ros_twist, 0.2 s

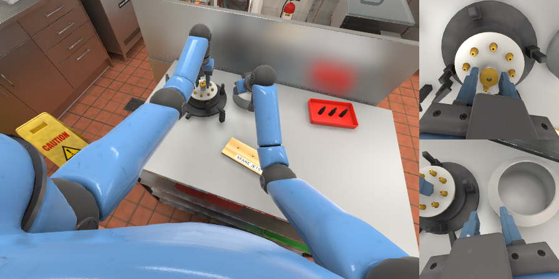R 710 4 1027, 54 27 -80, 44 -90 0, 38. L 731 180 1008, 0 0 -100, 2 -100 0, 39. Base. Camera 97 14 1606, 50 11 -86, 21 -98 0

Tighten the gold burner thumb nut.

right_twist: {linear: {x: 0.000, y: 0.000, z: 0.000}, angular: {x: 0.00, y: 0.00, z: 0.00}}
right_gripper: {position: 0.038}
left_twist: {linear: {x: 0.002, y: 0.003, z: 0.002}, angular: {x: 0.00, y: 0.03, z: 2.07}}
left_gripper: {position: 0.039}
cmd_vel: {linear: {x: 0.000, y: 0.000}, angular: {z: 0.00}}
